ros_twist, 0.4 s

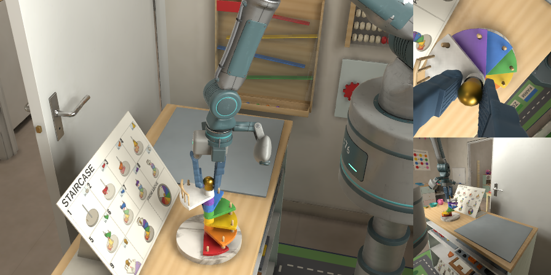R 539 25 203, 8 -1 -100, -99 10 -8, 26. Base. Camera 711 1055 1044, -12 -82 -56, -99 15 -1

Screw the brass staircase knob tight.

twist: {linear: {x: 0.015, y: 0.020, z: -0.004}, angular: {x: -0.01, y: 0.00, z: -1.98}}
gripper: {position: 0.000}
cmd_vel: {linear: {x: 0.000, y: 0.000}, angular: {z: 0.000}}
